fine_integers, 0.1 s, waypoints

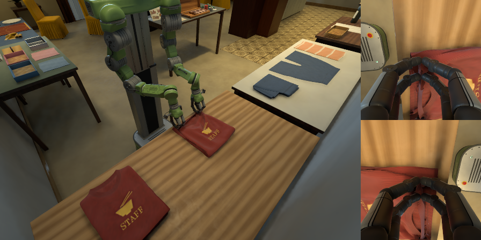R 458 -109 836, 24 0 -97, -97 0 -24, 0, tips 19 -8 144, 18 7 143, -18 7 144, -18 -8 144. L 454 97 837, 24 0 -97, 97 0 24, 0, tips 18 8 145, 18 -5 145, -18 -7 144, -18 8 145. Base. Camera 1044 -640 1694, -51 48 -71, 70 72 -2
45833,-10932,83619,-20985,20890,-2485,0,1890,-777,14391,1842,655,14328,-1842,693,14400,-1842,-808,14401,45444,9651,83653,20884,20974,2561,0,1817,818,14468,1842,-546,14460,-1842,-731,14404,-1842,814,14502,0,0,0

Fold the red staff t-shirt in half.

45821,-10926,83617,-20985,20892,-2488,0,1884,1775,12806,1842,-2947,11728,-1842,-3001,11694,-1842,2914,11744,45485,9655,83574,20882,20973,2562,0,1818,-1906,12746,1842,3343,11460,-1842,3053,11668,-1842,-3156,11568,41,6,1
